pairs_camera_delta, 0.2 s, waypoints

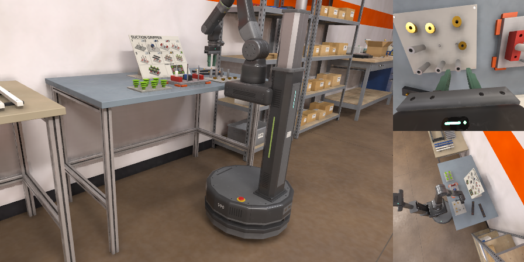R 102 -450 1931, -5 94 33, -72 19 -67, 38. Base. Camera 1153, 5 -94 -33

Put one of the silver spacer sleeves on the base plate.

position x=+0 y=+13 z=+4 rotation rx=+0.0 ry=-0.5 rz=-0.2 | base forward=+0 left=+0 turn_left=+0.0
